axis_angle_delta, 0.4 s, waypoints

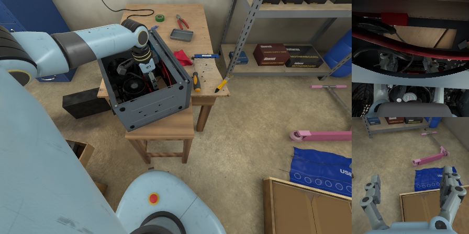R 526 -268 614, 83 21 -52, 36 -91 21, 104. L 388 447 494, 14 -2 -99, -32 -95 -3, 50. Camera 127 47 980, 36 36 -86, 70 -71 0

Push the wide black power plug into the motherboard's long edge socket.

right position: 0.0 0.1 0.0; rotation: 0.14 -0.99 -0.09 0.1
left position: 0.0 0.0 -0.1; rotation: -0.66 0.73 0.15 0.4; gripper: 4.5
